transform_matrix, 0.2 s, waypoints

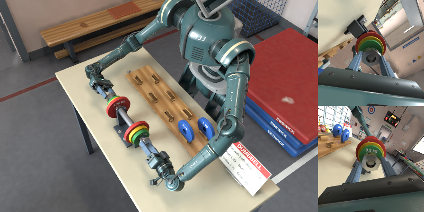R 514 -97 109, -1 100 -1, 76 2 64, 56. L 512 237 109, 1 -100 0, 63 1 77, 50. Base. Camera 853 856 1199, -35 -54 -76, -84 54 0
right matrix: -0.645 0.764 -0.013 0.514 -0.002 0.016 1.000 -0.097 0.764 0.645 -0.008 0.109; gripper: 0.056
left matrix: 0.775 0.632 0.011 0.512 0.007 0.008 -1.000 0.237 -0.632 0.775 0.002 0.109; gripper: 0.050
base: 0.000 0.000 0.000

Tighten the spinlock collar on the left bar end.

right matrix: -0.210 0.978 -0.018 0.514 0.005 0.019 1.000 -0.097 0.978 0.209 -0.009 0.109; gripper: 0.038
left matrix: 0.981 0.195 0.011 0.511 0.011 0.000 -1.000 0.237 -0.195 0.981 -0.002 0.109; gripper: 0.037
